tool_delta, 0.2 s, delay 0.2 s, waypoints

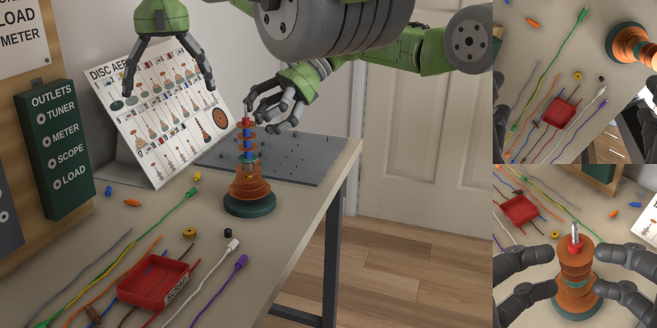R 4 335 874, -76 56 -33, -40 0 92, 31, tips 18 -24 130, 18 24 130, -18 24 130, -18 -24 130. L -149 241 834, 0 100 0, 99 0 12, 126, tips 18 74 146, 18 -74 147, -18 -74 147, -18 74 147. Base. Camera 520, -2 44 90, 100 4 0

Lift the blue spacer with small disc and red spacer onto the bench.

R511501525500500500499t500499500i500499500m500498500r500501500 L501500499500500499500t500500500i500500500m500501500r500500500 B500500500
